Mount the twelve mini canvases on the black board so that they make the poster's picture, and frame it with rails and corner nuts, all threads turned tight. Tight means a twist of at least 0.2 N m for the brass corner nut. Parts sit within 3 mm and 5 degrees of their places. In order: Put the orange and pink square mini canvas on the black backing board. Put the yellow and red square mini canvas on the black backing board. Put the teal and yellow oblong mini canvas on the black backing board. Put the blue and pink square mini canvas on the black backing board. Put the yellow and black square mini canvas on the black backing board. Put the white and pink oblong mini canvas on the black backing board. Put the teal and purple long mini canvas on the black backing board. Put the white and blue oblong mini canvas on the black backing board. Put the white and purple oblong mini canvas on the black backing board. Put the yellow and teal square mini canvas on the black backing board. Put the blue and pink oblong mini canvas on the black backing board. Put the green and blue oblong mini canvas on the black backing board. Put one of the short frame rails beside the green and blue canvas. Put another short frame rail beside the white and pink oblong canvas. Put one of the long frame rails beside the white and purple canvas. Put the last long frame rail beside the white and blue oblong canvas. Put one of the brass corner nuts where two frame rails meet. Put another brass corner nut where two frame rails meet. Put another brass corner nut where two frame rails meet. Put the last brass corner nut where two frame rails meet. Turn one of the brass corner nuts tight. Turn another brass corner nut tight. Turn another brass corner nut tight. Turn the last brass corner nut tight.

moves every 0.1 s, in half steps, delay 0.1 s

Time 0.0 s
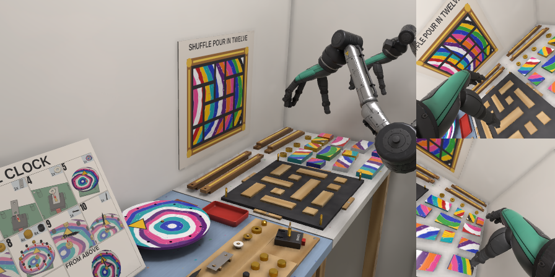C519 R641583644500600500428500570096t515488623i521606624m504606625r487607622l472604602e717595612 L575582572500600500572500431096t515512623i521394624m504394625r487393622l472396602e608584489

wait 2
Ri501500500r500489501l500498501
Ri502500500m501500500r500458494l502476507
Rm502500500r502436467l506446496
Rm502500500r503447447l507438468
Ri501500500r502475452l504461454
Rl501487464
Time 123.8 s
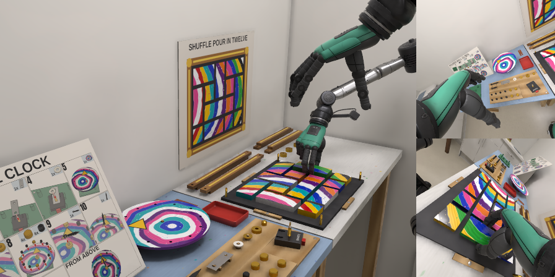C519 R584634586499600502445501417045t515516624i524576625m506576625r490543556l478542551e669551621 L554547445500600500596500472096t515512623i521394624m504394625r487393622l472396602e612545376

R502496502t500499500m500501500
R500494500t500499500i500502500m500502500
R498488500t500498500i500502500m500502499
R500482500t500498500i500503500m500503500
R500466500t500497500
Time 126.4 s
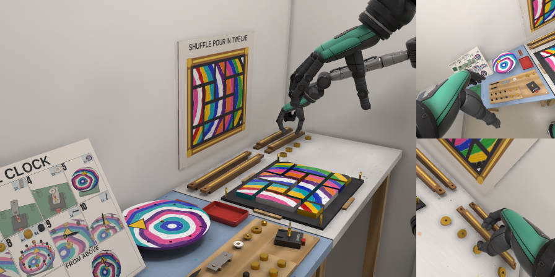C519 R578626663500600499413501549033t515523625i524571625m507571625r490540566l478540559e670548621 L554547445500600500596500472096t515512623i521394624m504394625r487393622l472396602e611546376

R495546532504518500500
R499528510504506500500
hold
hold
hold
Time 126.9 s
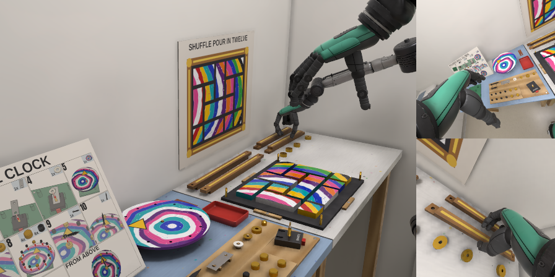C519 R577633670500600500420500560033t515523625i524571625m507571625r490540566l478540559e666551620 L554547445500600500596500472096t515512623i521394624m504394625r487393622l472396602e611546376

hold
hold
R500500500
R500508498
R500524498
R500530498
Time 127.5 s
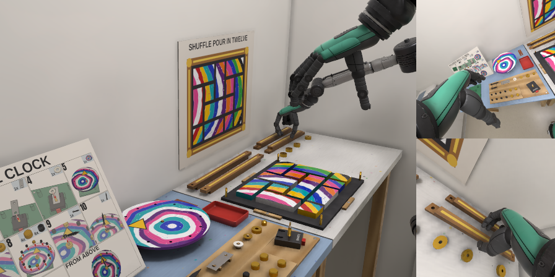C519 R577634670500600500420500559033t515523625i524571625m507571625r490540566l478540559e665551620 L554547445500600500596500472096t515512623i521394624m504394625r487393622l472396602e611546376

R500520500
R500506500
hold
hold
Rt500506500i500496501m500495500
hold
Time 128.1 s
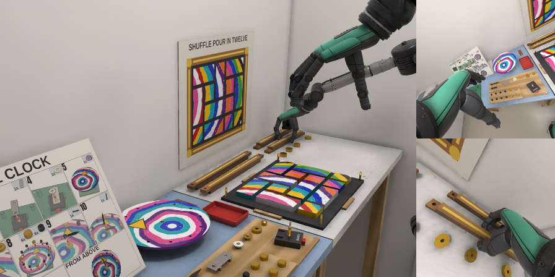C519 R577638670500600500420500559033t515523625i524571625m507571625r490540566l478540559e664552620 L554547445500600500596500472096t515512623i521394624m504394625r487393622l472396602e611546376

Ri500496500m500495500
Rt500505500i500493500m500495500
Rt500504500m500495500
Rt500504500i500494500m500495500
Rt500505499i499498499m500498499
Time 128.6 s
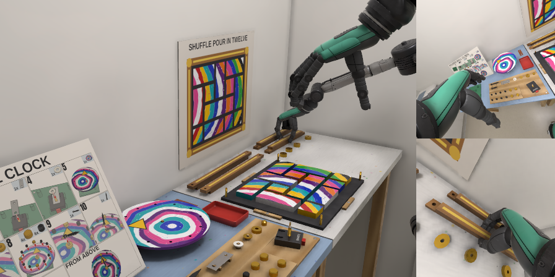C519 R577638670500600500420500559019t515529625i524564626m507564626r490540566l478540559e664552620 L554547445500600500596500472096t515512623i521394624m504394625r487393622l472396602e611546376

Rt501513496i499495498m499495497r500500498l501500498
Rt502521492i498491496m499492495r500500497
Rt502522492i499490497m499490496l501500497
R500482500t502522492i498488496m500489496r500500497
R500454498500498500500t502521493r500500497l500500498
R502430480500488500500l500500498
